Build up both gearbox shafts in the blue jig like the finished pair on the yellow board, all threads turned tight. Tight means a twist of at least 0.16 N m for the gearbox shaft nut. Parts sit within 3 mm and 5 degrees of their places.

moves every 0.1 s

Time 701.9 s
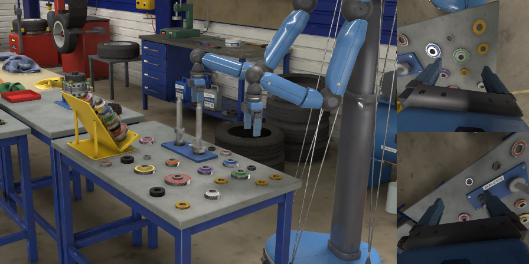C517 R498652868500600500527500404094e576608863 L554652754500600500527500404094e631617756

hold
R501497499499503501500 L501498498501497501500
R502494499497508502500 L501495495503492502500
R503490499494514503500 L503491492505485503500
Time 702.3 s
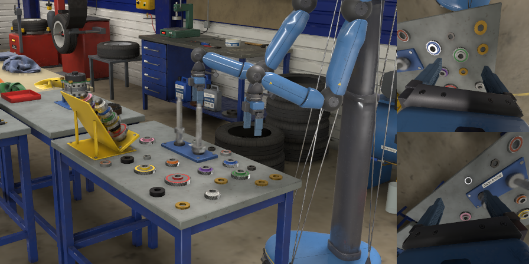C517 R498651868498600497519497402094e577608863 L554651753498600503535504407094e631617755

R504486498492519504500 L504488488506479504500
R506481497490524505500 L505484485508473505500
R506477496487528506500 L505480482511469506500
R506475496485529505500 L506478480512466506500
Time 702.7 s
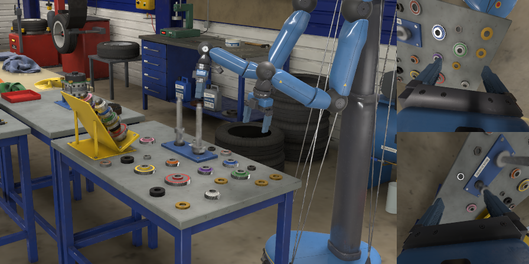C517 R500642866486597483482480404094e582611865 L556643746486598514570520431094e636618754

R506474496485529504500 L506477478512465505500
R506474497484529504500 L505476478513466505500
R506474497483529503500 L505475477513466505500
R506472497482528502500 L506475476514465504500
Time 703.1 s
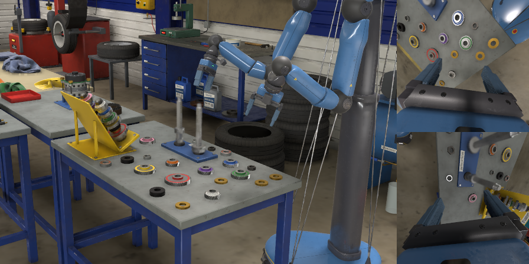C517 R503630865470590469446457428094e589613867 L559633736469593521592535481094e640618752

R506471497481528502500 L506475475515466504500
R506471498480528501500 L506474474515467504500
R506471498479527500500 L507473474515467504500
R506469498478526499500 L507473474516467505500
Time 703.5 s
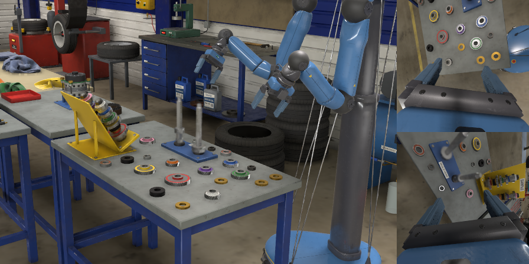C517 R506617864454579459425441471094e595615867 L562621724452585522585539536094e641618751

R506469499477525499500 L507473473516468505500
R507468500476524499500 L508473472517469505500
R507468500475523498500 L509473472517469506500
R507467501473523497500 L510473472518470507500
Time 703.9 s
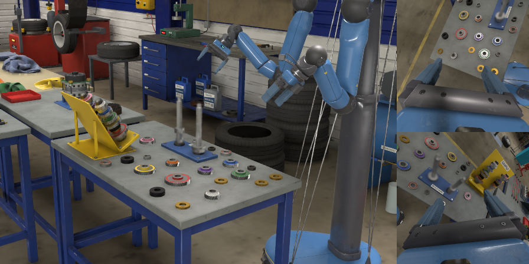C517 R509603864440563452422442522094e600616868 L566609712435575516553530579094e642618749

R508467501472522496500 L510473472518471508500
R508467502472520496500 L510474472518473507500
R508467502471519496500 L510475474517476507500
R509469502471518496500 L509480479514481507500
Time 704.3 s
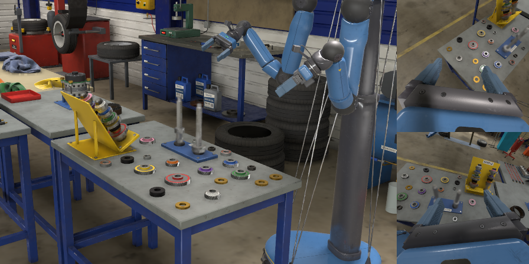C517 R513589865428546448432467566094e605617868 L571598701423563506516510598094e643618746

R509471503472515496500 L507485484511486505500
R507475503476512496500 L504490489507490504500
R505481502481509496500 L502494494504494502500
R503487502487506498500 L501497497502497501500
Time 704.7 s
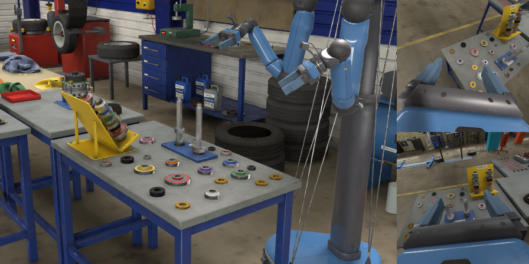C517 R516579866421533448444496583094e607618867 L573594696419559502503500600094e643618744

R502492501492503499500
R501496500 L500500500
hold
R500500500500500500500
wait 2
B502497502
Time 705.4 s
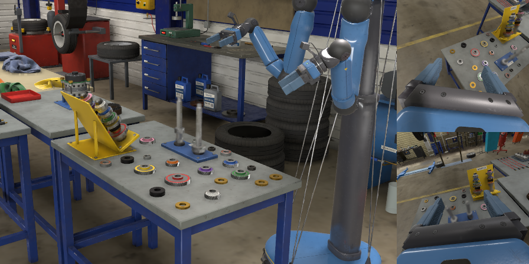C517 R516577866421531448445500584094e608618867 L573594696419559502502500600094e643618744

B506490508
B511481516
B517471523
L496499504 B523463529
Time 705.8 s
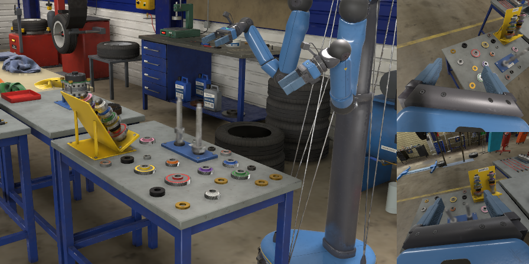C517 R511577865422531445442500582094e599618871 L573594697419558499499500600094e640618750

B528456535
B531451539
B534447542
B535446545
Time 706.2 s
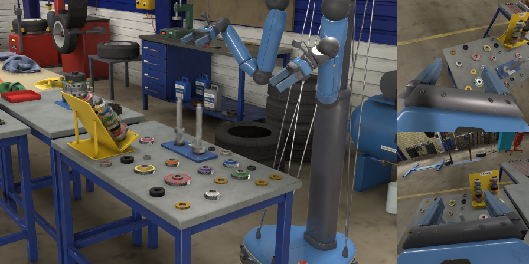C517 R483577865430531436433500574094e574618881 L566594706420559489486500599094e628618765

B535446545
B534447544
B532450541
B529454538
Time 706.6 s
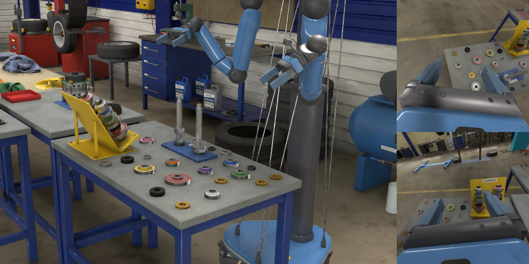C517 R456577860439531427423500564094e544618887 L560594714422559478473500596094e614618780

B525460533
B520467527
B515476520
B509485512
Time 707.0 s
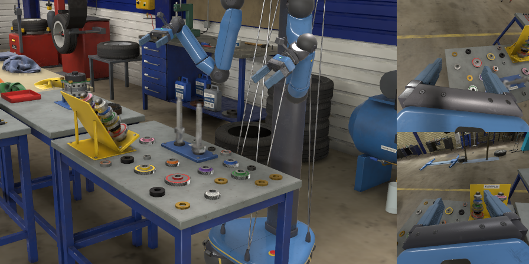C517 R439578855446531422418500557094e525618889 L555594718424559471465501594094e603618788

B503494505
hold
hold
hold
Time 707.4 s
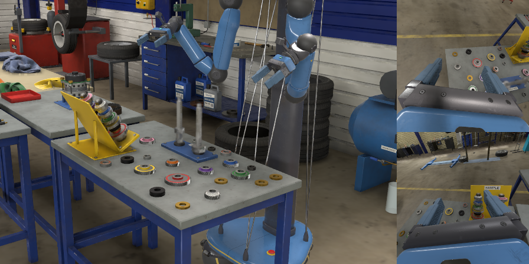C517 R439577853446531422417500556094e523618889 L556594718424559471464500593094e603618789

hold
hold
L493505504501503500468 B500500500
L489510507502506500500
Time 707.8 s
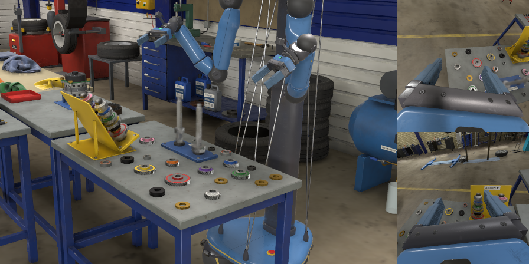C517 R438578854446531422418500557094e523618889 L554595719424559473466500594094e602618790

L484516512504508501500
L479522516506511501500
L472528520506514501500
L467532523506516502500
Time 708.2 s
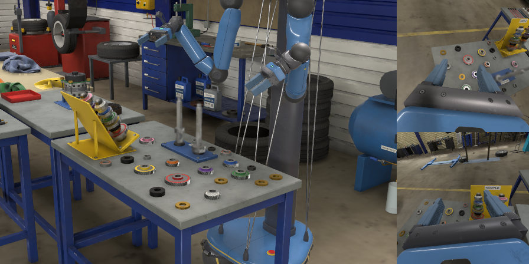C517 R439577853446531422418500557094e523618889 L545604725420559490482492598063e602618793

L465533525507516502500
L465533525507515502500
L466533525506514502500
L468533525505514502500
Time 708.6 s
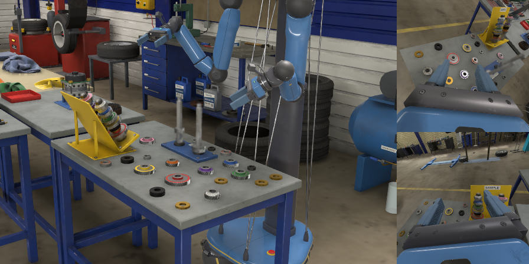C517 R438577854446531422418500557094e523618889 L529619736419557514505482598062e601619796

L468533525505513502500
L467533525504512502500
L467532525503511502500
L467532526502511501500
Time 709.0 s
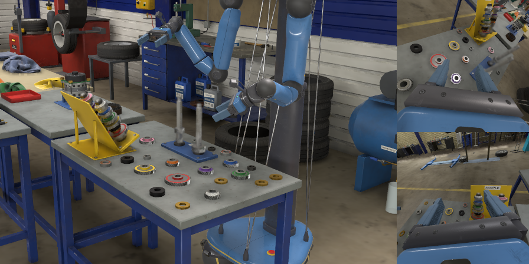C517 R439577853446531422418500557094e523618889 L517632745421553531522477595062e600618796

L467532526501510501500
L468532525501509501500
L469533525500508501500
L468532525498508501500
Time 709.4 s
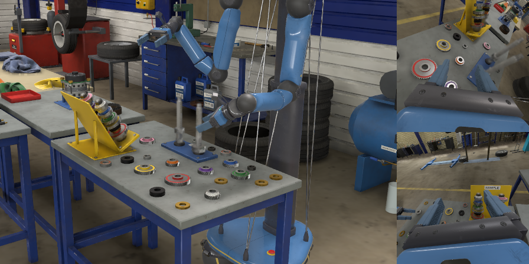C517 R439577853446531422418500557094e523618889 L501648758427551545538475589062e595618793

L468532525497508500500
L468533525496507500500
L469534525494507500500
L469533525493506500500
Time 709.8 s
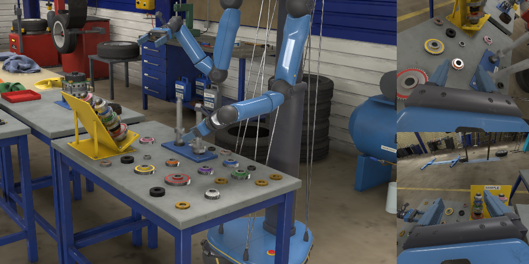C517 R439577853446531422418500557094e523618889 L487663770433554550548480585062e587616789

L470534525492506500500
L471535524490506500500
L474534522488506499500
L478532519488505499500
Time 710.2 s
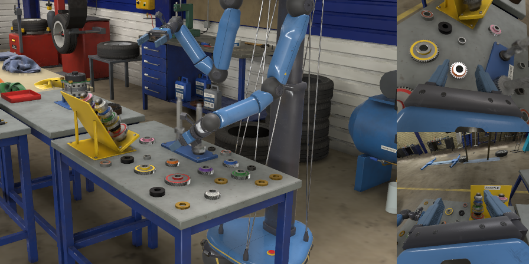C517 R439577853446531422418500557094e523618889 L475677780437560549555490583062e576613788

L485527513490504499500
L492521507493502500500
L497513502496501500500
L499508500
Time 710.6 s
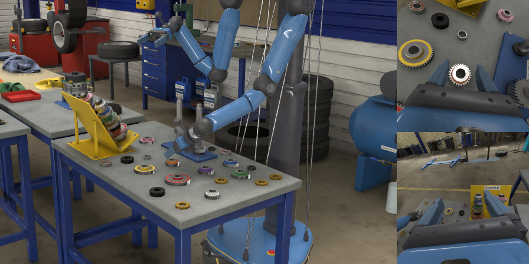C517 R439577854446531422418500557094e523618889 L470688785440567544560500580062e569611787

hold
L500500500
hold
hold
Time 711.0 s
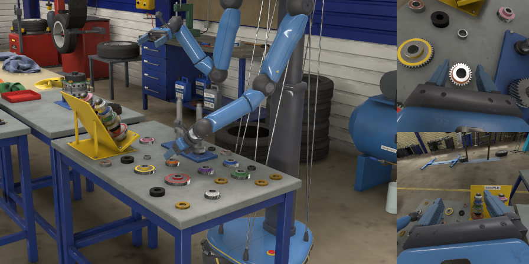C517 R439577853446531422418500557094e523618889 L470689785440567544560500580062e568610787

L500505500
L501510499
L500509499
L500506499
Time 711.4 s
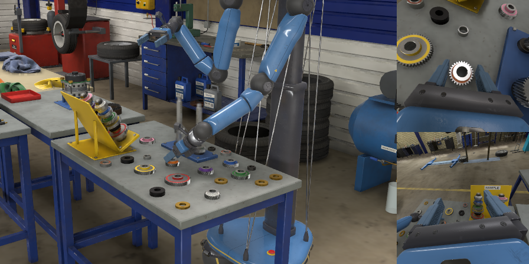C517 R439577853446531422418500557094e523618889 L470693784441567544560500580062e566609786

L500502500
hold
L501500500500499500460
L500500500500499500460
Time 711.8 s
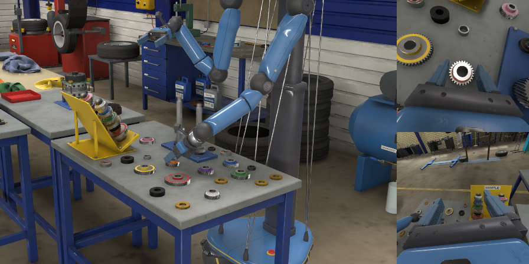C517 R439577854446531422418500557094e523618889 L470693784440567544559500581062e565609785

L500500500500500500460
hold
L500500500500500500460
L500500500500500500460
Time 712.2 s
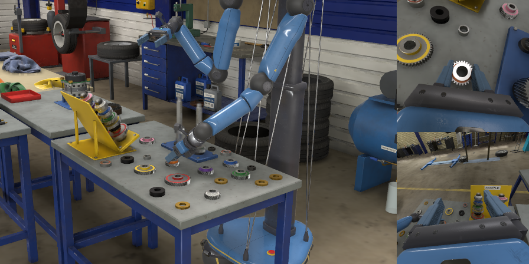C517 R439577854446531422418500557094e523618889 L470693784440567544559500581043e565609785

L500500500500500500490
L500500500500500500490
L500500500500500500490
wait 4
L500491500
L500482501500501500500
L499475505500505500500
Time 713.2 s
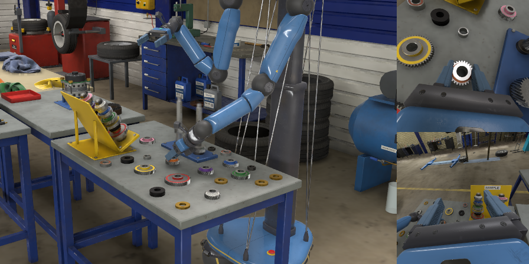C517 R438577853446531422418500557094e523618889 L470690784441567544560500580043e568610787

L499471510501509501500
L498465515501514501500
L498461520500517500500
L498457524500519500500
